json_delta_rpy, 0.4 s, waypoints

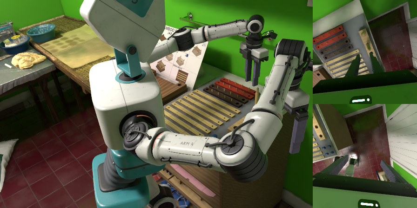R 439 -301 318, 0 0 -100, 0 -100 0, 128. L 602 153 212, -1 0 -100, 16 -99 -1, 37. Base. Camera 1 -882 923, 13 82 -56, 96 -24 -13

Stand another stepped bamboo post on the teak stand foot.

{"right": {"position": {"x": 0.0, "y": 0.1, "z": 0.2}, "rotation": {"roll": 0.1, "pitch": 0.0, "yaw": 0.0}}, "left": {"position": {"x": 20.8, "y": -19.5, "z": -6.4}, "rotation": {"roll": -0.2, "pitch": -1.0, "yaw": -0.5}}}
